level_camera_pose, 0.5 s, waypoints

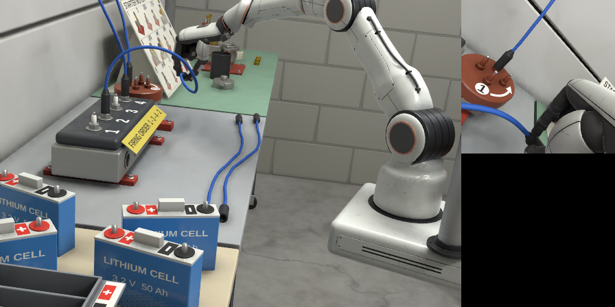R -106 438 1948, -18 96 23, -93 -24 28, 6, tips 21 47 177, 23 85 179, 10 64 89, -14 61 79, -31 60 72. Base. Camera 592, 3 34 94, 100 -9 0
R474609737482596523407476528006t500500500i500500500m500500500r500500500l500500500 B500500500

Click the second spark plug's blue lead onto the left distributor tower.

R470602735465594503421469552000t502518495i503482494r500501500l501500500
